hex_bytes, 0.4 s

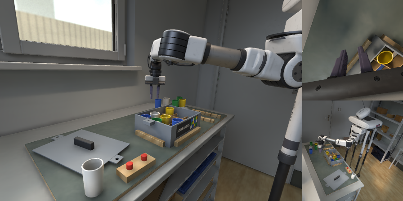R 26 172 855, 0 100 0, 100 0 6, 24. Base. Camera 315, 1 22 97, 100 -4 0

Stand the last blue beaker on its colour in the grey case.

CCC8C78897BA7F2801C78800800800
